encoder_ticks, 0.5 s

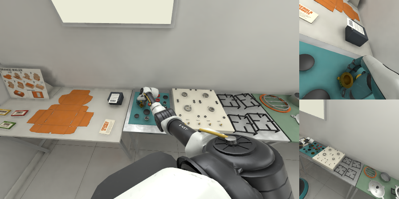R joints 41 6 40 33 -55 -52, 613 -221 25, 0 -1 -100, 80 60 0, 38, tips 15 19 124, 24 73 126, 6 72 125, -10 40 66, -22 39 60. Torso joints 460. Base. Head -26 49. Camera 63 -38 760, 59 -29 -75, -44 -90 0
2519,2112,2502,2419,1419,1453,38,15,19,124,24,73,126,6,72,125,-10,40,66,-22,39,60,460,0,0,2048,1754,2603

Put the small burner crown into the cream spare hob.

2509,2113,2529,2413,1405,1464,20,16,37,121,23,63,124,6,64,123,-10,40,63,-21,39,57,460,0,0,2048,1755,2603
